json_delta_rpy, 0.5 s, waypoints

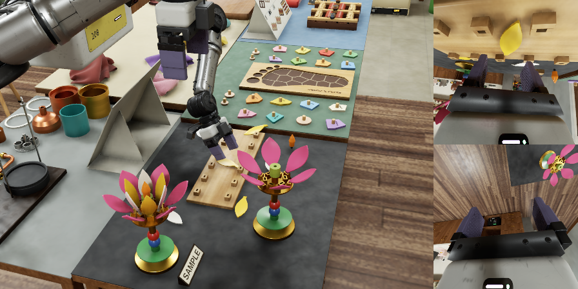R 469 -388 650, 0 0 -100, 0 100 0, 94. L 343 177 66, 50 -18 -85, 31 95 -1, 64. Base. Camera 761 -1086 975, -28 78 -55, 95 31 -5

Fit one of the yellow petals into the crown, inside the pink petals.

{"right": {"position": {"x": 0.4, "y": -0.1, "z": 0.3}}, "left": {"position": {"x": -0.9, "y": 2.0, "z": -8.1}, "rotation": {"roll": 0.4, "pitch": -0.8, "yaw": -0.3}}}
